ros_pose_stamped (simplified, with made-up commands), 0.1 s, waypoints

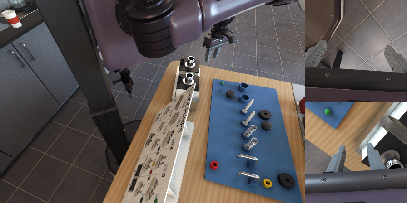R 457 1 966, 0 0 -100, -99 -12 0, 40. L 60 330 544, 0 0 -100, 0 100 0, 110. Base. Camera -48 -532 1478, 20 59 -78, 93 -36 -3
right_pose: {position: {x: 0.4566, y: 0.0007, z: 0.9658}, orientation: {x: 0.749, y: -0.662, z: -0.001, w: 0.002}}
right_gripper: {position: 0.0398}
left_pose: {position: {x: 0.0601, y: 0.3304, z: 0.5436}, orientation: {x: 0.000, y: -1.000, z: 0.000, w: 0.001}}
left_gripper: {position: 0.1100}
base: {forward: 0.0000, left: 0.0000, turn_left: 0.000}

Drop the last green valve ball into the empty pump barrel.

right_pose: {position: {x: 0.5252, y: -0.0352, z: 0.8982}, orientation: {x: 0.752, y: -0.659, z: 0.000, w: 0.001}}
left_pose: {position: {x: 0.0598, y: 0.3303, z: 0.5439}, orientation: {x: 0.000, y: -1.000, z: 0.000, w: 0.000}}
base: {forward: -0.0002, left: -0.0001, turn_left: 0.000}
